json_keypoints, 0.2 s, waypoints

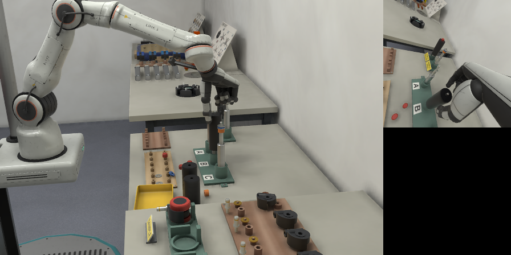R 681 -41 201, 0 0 -100, 66 75 0, 41, tips 21 24 177, 21 110 178, 9 62 105, -14 58 89, -31 56 83. Base. Camera 425 -1483 701, 11 93 -35, 99 -13 -3
{"arm": {"points": [681.1, -41.1, 321.2, 660.8, -64.3, 201.2, 701.0, -18.2, 201.1], "thumb": [20.9, 23.5, 176.8], "index": [20.7, 109.9, 178.4], "middle": [9.1, 62.1, 104.5], "ring": [-14.1, 57.7, 89.0], "little": [-30.8, 55.7, 82.6]}, "base": [0.0, 0.0, 0.000]}

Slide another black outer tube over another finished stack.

{"arm": {"points": [681.1, -41.3, 322.2, 660.8, -64.4, 202.3, 701.0, -18.3, 202.2], "thumb": [20.8, 23.6, 176.8], "index": [20.7, 109.8, 178.4], "middle": [9.3, 62.3, 105.0], "ring": [-14.1, 57.7, 92.0], "little": [-30.0, 55.4, 84.4]}}
